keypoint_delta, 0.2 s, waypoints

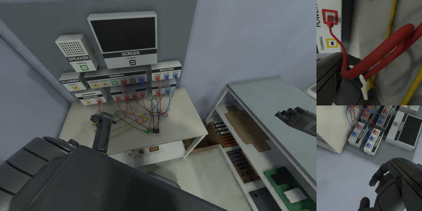R 494 341 221, 39 42 82, -90 0 43, 13, tips 15 22 90, 15 57 91, 6 36 62, -8 34 55, -18 33 50. L -448 680 362, -57 76 -30, 46 1 -89, 5, tips 15 -26 90, 18 -51 91, 6 -36 61, -8 -34 54, -18 -33 48. Base. Head 21 52. Camera 1533, 0 79 62, 100 0 0

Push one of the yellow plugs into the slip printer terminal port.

R500500501504500497496500501t500500500m500500500r500500500l500500500 L500503500499499504503499495t503475484i502524483m500500497r500500498l501500498
